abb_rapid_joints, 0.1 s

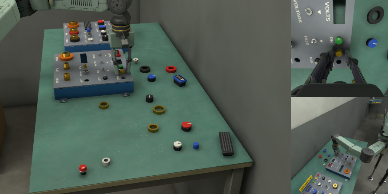R joints -57 100 87 100 79 91 64, 736 52 71, 0 -1 -100, 95 -31 0, 30. Torso joints 619. Base. Camera 220 -1000 664, 43 74 -52, 87 -50 1
MoveAbsJ [-56.6,100.1,87.0,99.8,79.4,90.9,64.3], vmax, fine, tool0;
g_MoveTo 30.1;
Set_torso [618.8];
Set_base [0.0,0.0,0.0];

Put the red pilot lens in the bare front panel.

MoveAbsJ [-56.8,100.7,86.3,99.8,78.8,91.4,64.3], vmax, fine, tool0;
